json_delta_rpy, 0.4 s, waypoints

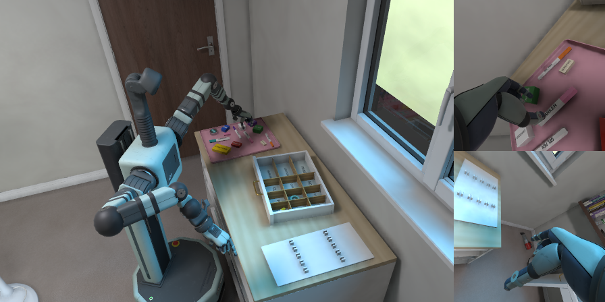R 440 -331 992, 1 0 -100, 97 -25 1, 61, tips 13 -11 103, 12 90 104, 5 37 62, -8 34 55. L 302 684 825, 0 0 -100, -82 -57 0, 21, tips 13 -16 105, 13 -63 105, 6 -36 62, -8 -34 55. Base. Camera 742 -1071 2025, -25 76 -60, 96 25 -9

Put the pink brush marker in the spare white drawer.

{"right": {"position": {"x": 0.0, "y": -0.2, "z": 0.0}, "rotation": {"roll": 0.1, "pitch": 0.0, "yaw": 0.0}, "thumb": {"thumb_x": 0.1, "thumb_y": 0.4, "thumb_z": 0.1}, "index": {"index_x": 0.1, "index_y": 0.0, "index_z": 0.0}, "middle": {"middle_x": 0.0, "middle_y": 0.0, "middle_z": -0.1}, "ring": {"ring_x": 0.0, "ring_y": 0.5, "ring_z": -0.4}}, "left": {"position": {"x": 1.2, "y": -4.2, "z": -31.4}, "rotation": {"roll": 0.0, "pitch": 0.1, "yaw": 0.5}, "grip": 0.27, "thumb": {"thumb_x": 0.0, "thumb_y": -1.0, "thumb_z": 0.0}, "index": {"index_x": 0.0, "index_y": 1.0, "index_z": 0.0}, "middle": {"middle_x": 0.0, "middle_y": 0.0, "middle_z": 0.1}, "ring": {"ring_x": 0.0, "ring_y": -0.2, "ring_z": -0.3}}}
